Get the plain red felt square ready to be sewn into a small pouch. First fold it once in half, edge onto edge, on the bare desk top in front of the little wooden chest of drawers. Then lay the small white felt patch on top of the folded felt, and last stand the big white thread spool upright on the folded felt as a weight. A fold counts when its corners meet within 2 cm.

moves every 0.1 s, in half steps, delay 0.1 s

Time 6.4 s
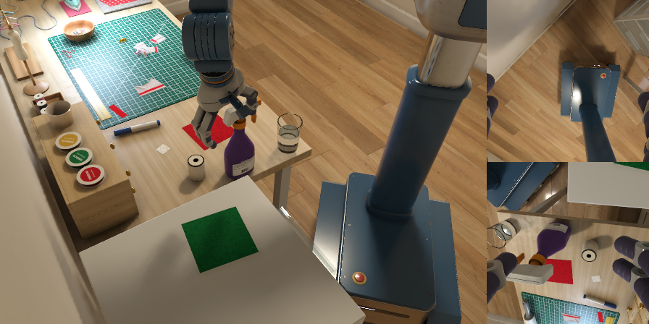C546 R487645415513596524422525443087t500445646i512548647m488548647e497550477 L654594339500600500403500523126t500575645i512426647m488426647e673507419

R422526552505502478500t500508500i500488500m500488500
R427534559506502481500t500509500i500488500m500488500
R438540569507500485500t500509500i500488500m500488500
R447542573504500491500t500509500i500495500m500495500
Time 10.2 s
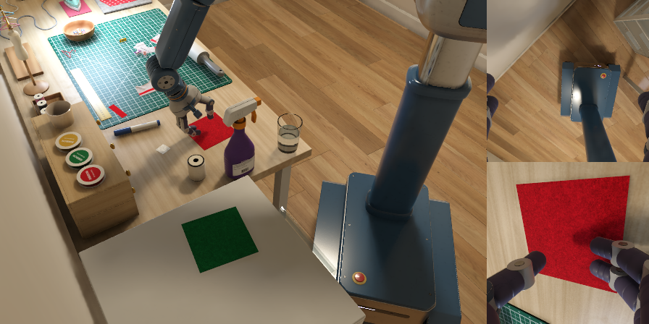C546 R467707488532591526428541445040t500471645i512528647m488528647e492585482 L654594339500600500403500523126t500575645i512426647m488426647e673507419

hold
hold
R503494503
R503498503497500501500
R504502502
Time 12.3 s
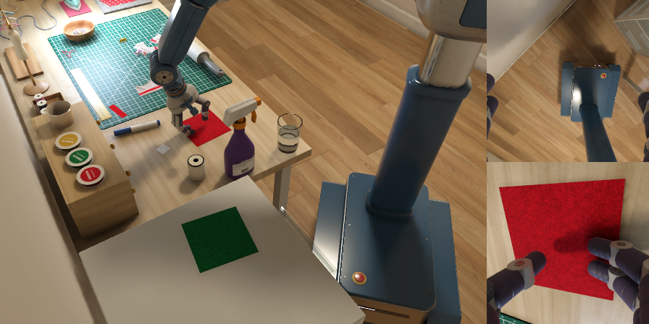C546 R462710492525595518423531444038t500471645i512526646m488526646e492587482 L655595339500600500403500523126t500575645i512426647m488426647e673507419

R471502526493504510500i500504501m500504501
R471504526492504512500i500505501m500505501 L498496505
R471504526492504514500
R470504528492504514500i500506502m500506502
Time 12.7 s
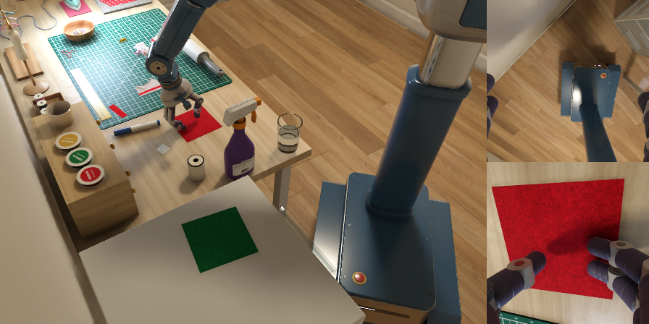C546 R455711497518598512420522445037t500471645i512526646m488525646e492589483 L655595339500600501403500523126t500575645i512426647m488426647e673507419

R472506527492504514500
R473508525489506515500m500505502
R476508524489504515500i500505501m500505501
R479508521492502512500
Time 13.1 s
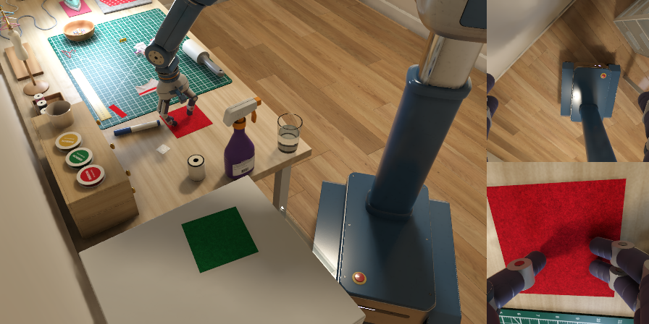C546 R449711502506600503416507447040t500471645i512528647m488528647e492591486 L655595339500600501403500523126t500575645i512426647m488426647e673507419

R487506514498502505500
Ri500502501
hold
Ri500501501m500502501
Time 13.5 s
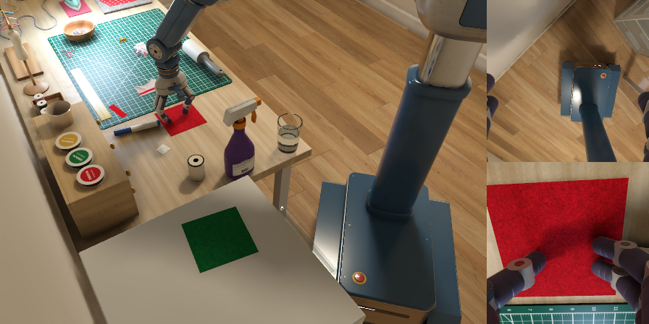C546 R447712504502600501415502447042t500471645i512530647m488530647e493592486 L655595339500600500403500523126t500575645i512426647m488426647e673507419

R499502502m500501501
R499496502i500500501
R497494503i500499500m500499500
R495496502496500500500i500498499m500498499
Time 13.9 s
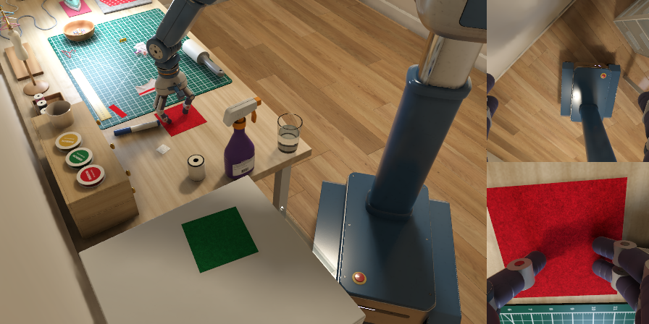C546 R447711504502600501415503447043t500471645i512531648m488531648e492590487 L654595339500600501403500523126t500575645i512426647m488426647e673507419

R494500499495500502500i500498499m500497499
R496504500
hold
hold
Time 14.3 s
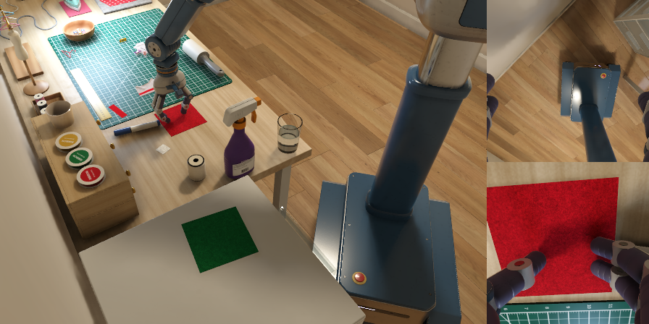C546 R445711503501600499415501447040t500471645i512528647m488529647e493591487 L655595339500600500403500523126t500575645i512426647m488426647e673507419

hold
hold
hold
hold
R498504504
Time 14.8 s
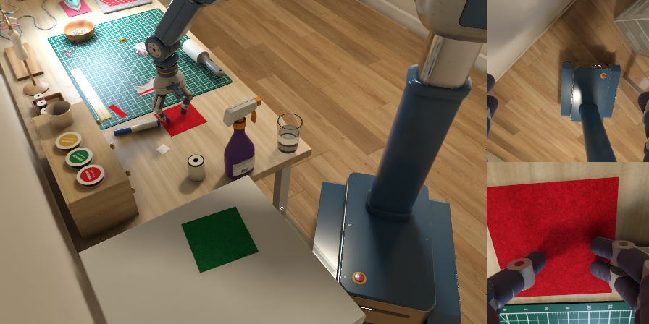C546 R445711503501600499415501447040t500471645i512528647m488528647e493591487 L654595339500600500403500523126t500575645i512426647m488426647e673507419

hold
R498504504
hold
R500502504
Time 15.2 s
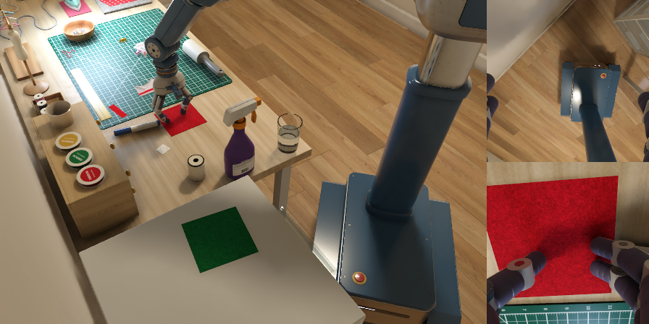C546 R445711503501600499415501447040t500471645i512528647m488528647e493592486 L654595339500600500403500523126t500575645i512426647m488426647e673507419

hold
R500504504
R501506503
R499506502
R498506504
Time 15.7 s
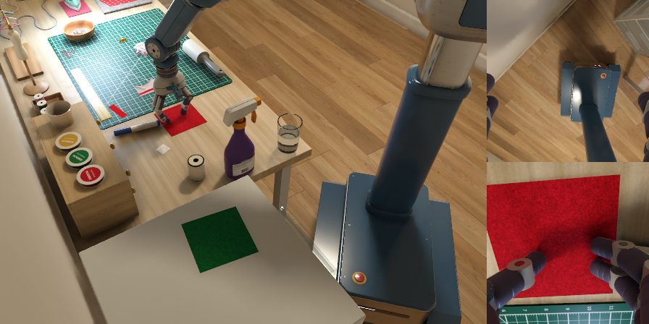C546 R445712503501600499415501447040t500471645i512528647m488528647e493593485 L654595339500600500403500523126t500575645i512426647m488426647e673507419

R500508504
R501506503498500499500
hold
hold
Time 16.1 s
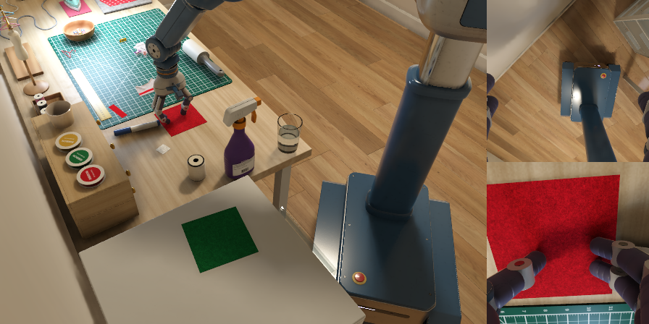C546 R445712503501600498415500447040t500471645i512528647m488528646e493594485 L655595339500600501403500523126t500575645i512426647m488426647e673507419

hold
hold
Rt500505500i500495500m500496500
hold
Rt500505500
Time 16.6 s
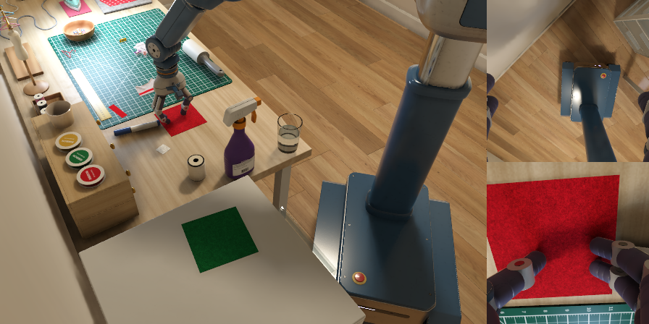C546 R445712503501600498415500447036t500473645i512526646m488527646e493594485 L655595339500600501403500523126t500575645i512426647m488426647e673507419

Rt500505500i500495500m500496500
Rt500505500i500495500m500496500
Rt500505500
R498508504t500505500i500495500m500496501
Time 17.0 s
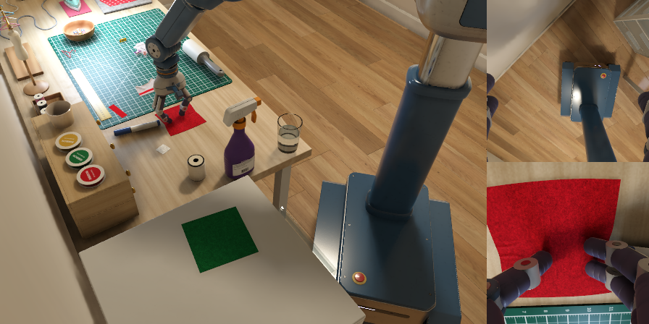C546 R445712503501600498415500447026t500478645i512521646m488522646e493594484 L655595339500600500403500523126t500575645i512426647m488426647e673507419

Rt500505500i500496500
R501506503t500505500i500496500m500496500
Rt500505500i500496500m500496500
Rt500505500i500496500m500496500
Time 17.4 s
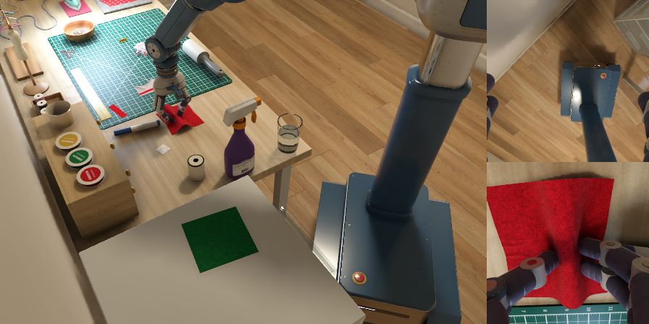C546 R445712503501600498415500447016t500484645i512517646m488519646e493594484 L655595339500600501403500523126t500575645i512426647m488426647e673507419

Rt500504500i500496500m500496500
Rt500504500i500496500m500496500
Rt500504500i500496500
Rt500504500i500496500m500497500
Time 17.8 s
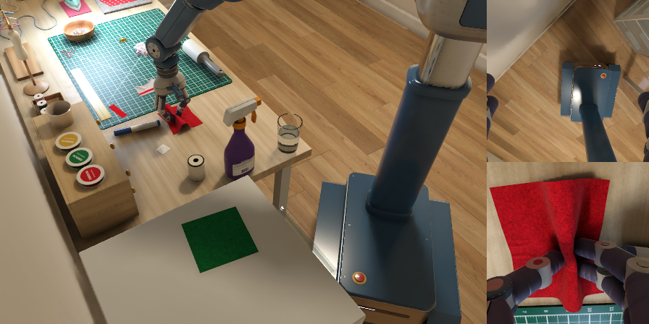C546 R445712503501600498415500447007t500489645i512512646m488514646e493594484 L655595339500600501403500523126t500575645i512426647m488426647e673507419

Rt500504501i500496501m500502501
Rt500504501i500496501
Rt500504500i500495500
Rt500505500i500494500
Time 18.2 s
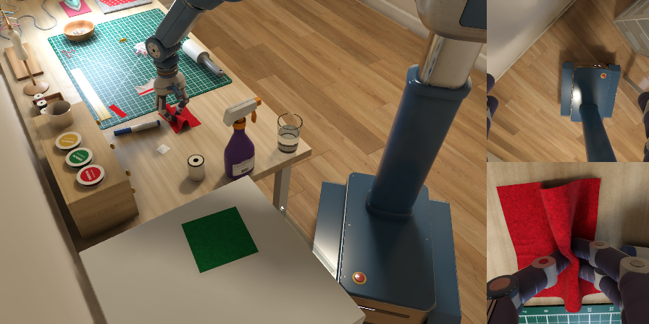C546 R445712504501600498415500447001t500493646i512509647m488514646e493594484 L655595339500600500403500523126t500575645i512426647m488426647e673507419

Rt500501499i500493499
Rt500505498i500495498m500496499
Rt500511495i500491496m500492498
Rt500515492i500489494m500489496
R498506504t500514493
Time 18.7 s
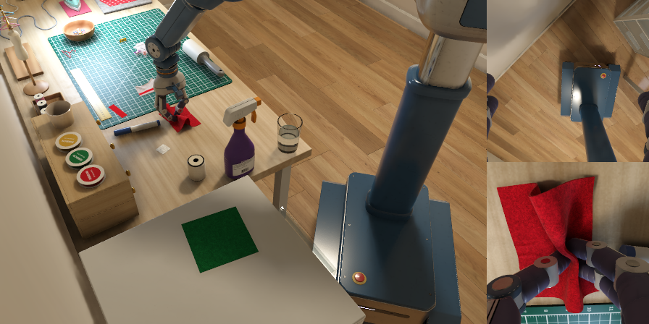C546 R445712503501600498415500447000t500495646i512507647m488511646e493594484 L655595339500600501403500523126t500575645i512426647m488426647e673507419

hold
Ri500488495
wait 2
R499488502505500494500
R498472499509500484500
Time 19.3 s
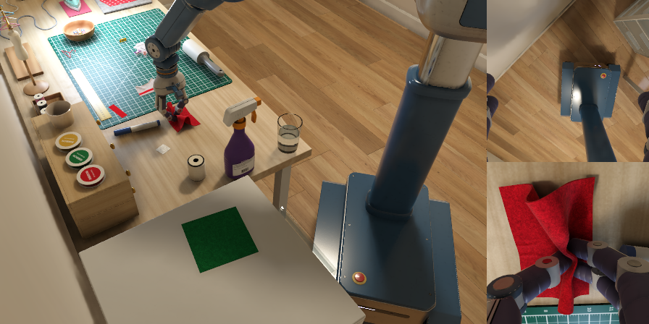C546 R445712503502600499415501447000t500495645i512507647m488510645e493593485 L655595339500600500403500523126t500575645i512426647m488426647e673507419

R496458500514500478500 L500498504
R497450503516500474500
R498452504514500478500
R502462501512500483500
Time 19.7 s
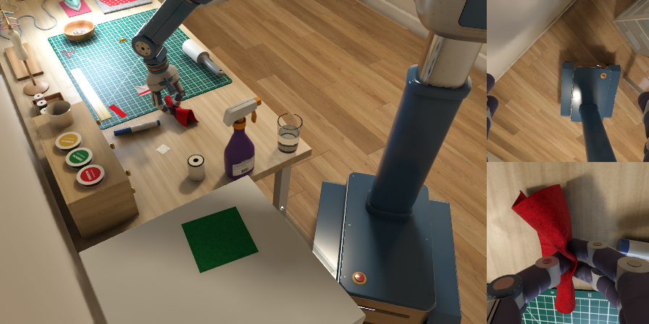C546 R445704503516598507416518448000t500496645i512507647m488510645e493592485 L654595339500600500403500523126t500575645i512426647m488426647e673507419

R502478501
hold
hold
hold
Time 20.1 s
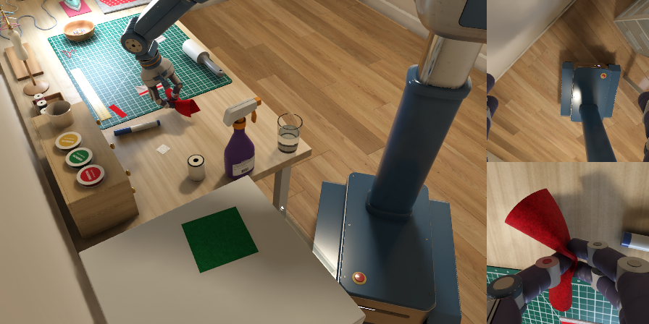C546 R445699504523596513418526449000t500496645i512507647m488510645e492592485 L654595339500600500403500523126t500575645i512426647m488426647e673507419

hold
hold
R502498501
R503498499
hold
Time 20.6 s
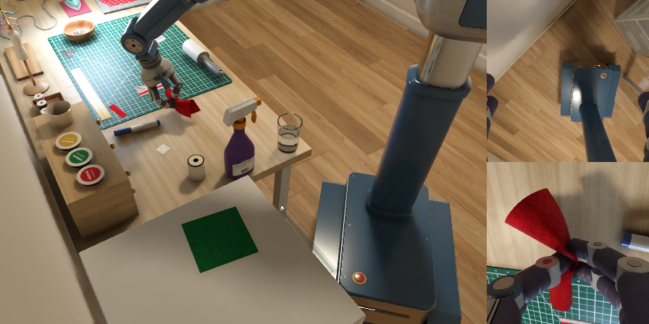C546 R445699503523596513418526449000t500496645i512507647m488510645e492592485 L654595339500600501403500523126t500575645i512426647m488426647e673507419

hold
hold
R518496504503500493500
R535494505507502485500
R552494506513502477500
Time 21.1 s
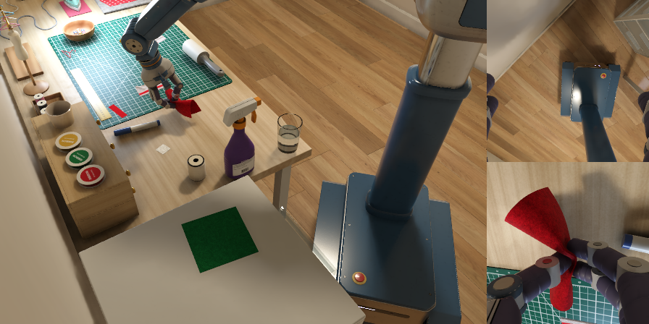C546 R446699503525596513419528449000t500496645i512507647m488510645e492591485 L654595339500600500403500523126t500575645i512426647m488426647e673507419

R567492506517502472500
R570494505518502471500
R560498503518502471500
R529514498511502481500
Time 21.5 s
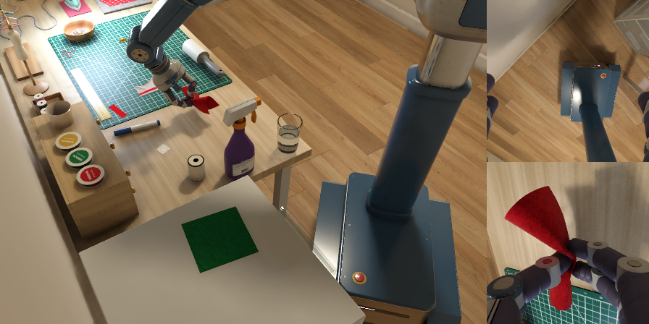C546 R459698504542588523425548455000t500496645i512507647m488510645e492591482 L654595339500600500403500523126t500575645i512426647m488426647e673507419

R501532487
R484538482496500505500
R476532480490500513500
R471522482486500520500
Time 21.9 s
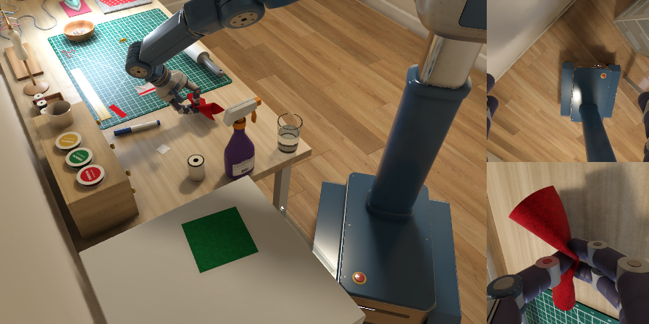C546 R460704501548584525428554457000t500496645i512507647m488510645e497609477 L654595339500600501403500523126t500575645i512426647m488426647e673507419

R469518486484500526500
R474512490484500530500
R481508494483500534500
R487506494479500532500
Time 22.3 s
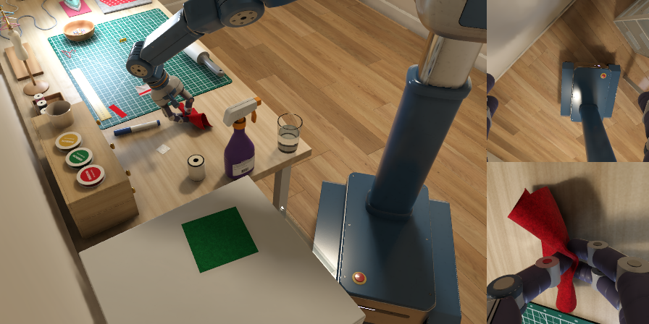C546 R453708498530594515419534452000t500496645i512507647m488510645e494598478 L654595339500600500403500523126t500575645i512426647m488426647e673507419

R490506493476500529500
R491504496478500521500
R491504496479502512500i500488495
R492504499486502507500t500505496i500495497m500498499
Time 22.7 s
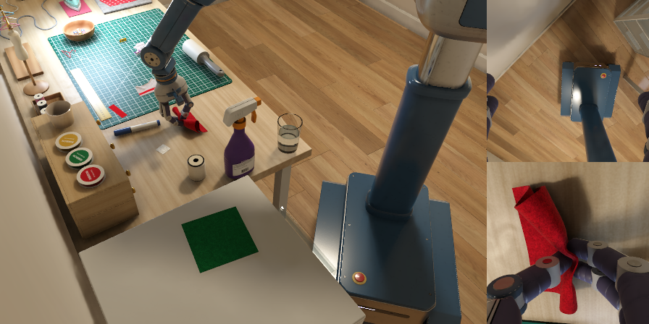C546 R451710496514599501415512449000t500496645i512507647m488510645e492590485 L655595340500600500403500523126t500575645i512426647m488426647e673507419

R495504498496500505500t500491499i500507499m500506500
R496502498t500482500i500515500m500512501
R496498500501500503500t500480501i500516501m500513502
R497498501t500487501m500508501
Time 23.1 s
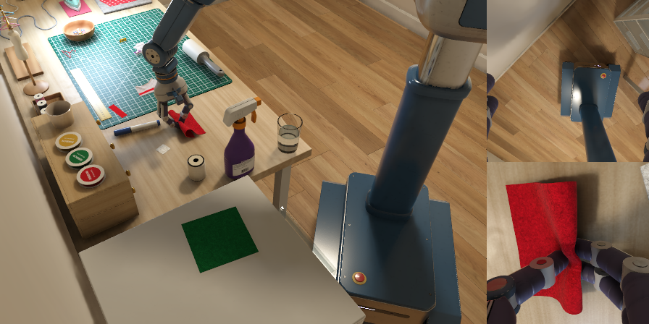C546 R449711495510599496414506449008t500488644i512513646m488515645e492590485 L654595339500600501403500523126t500575645i512426647m488426647e673507419

R496500500499500502500i500504500
R496500500501500503500t500499500m500501500
R494500499501500503500
R495498498
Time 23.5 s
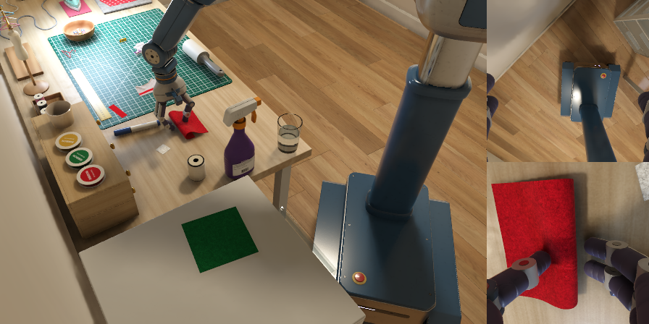C546 R448711494508600496414505449030t500476645i512523647m488523646e492590485 L654595339500600500403500523126t500575645i512426647m488426647e673507419

R496498498501500503500
R496498500
R496498500499500502500
R497500501499500502500
